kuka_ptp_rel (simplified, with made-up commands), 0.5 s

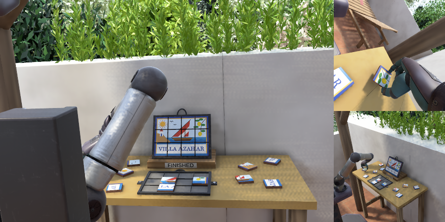R joints 42 40 64 100 7 59 -110, 461 147 52, 15 14 -98, -46 89 5, 32, tips 15 13 124, 15 76 126, 6 44 64, -10 41 58, -22 41 52. Torso joints 532. Base. Camera -634 -350 500, 96 17 -20, 16 -98 -6

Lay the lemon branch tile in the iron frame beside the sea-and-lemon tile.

PTP_REL {A1 21.43, A2 -9.96, A3 5.16, A4 12.38, A5 15.58, A6 -17.03, A7 7.01}
GRIP(17.1)
SET_middle({middle_x 0.0, middle_y 0.5, middle_z -1.0})
SET_ring({ring_x 0.1, ring_y 0.9, ring_z -1.0})
SET_little({little_x -0.4, little_y 1.1, little_z -1.2})
